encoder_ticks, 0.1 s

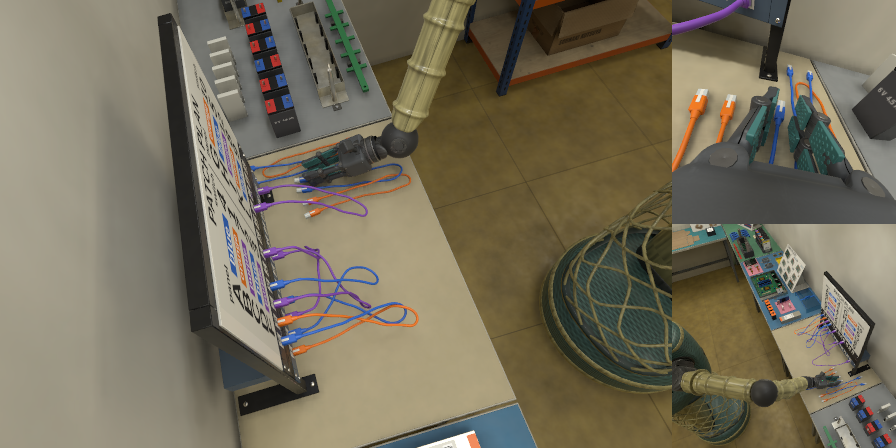R joints 122 48 9 100 -6 49 148, 859 -594 852, 88 -33 -34, -35 -94 0, 25. Torso joints 620. Base. Camera 981 39 1757, -11 -46 -88, -89 43 -12
3434,2597,2153,3190,1982,2609,3728,25,620,0,0,2048

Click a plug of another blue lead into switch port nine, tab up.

3427,2588,2152,3176,1984,2602,3738,25,620,0,0,2048
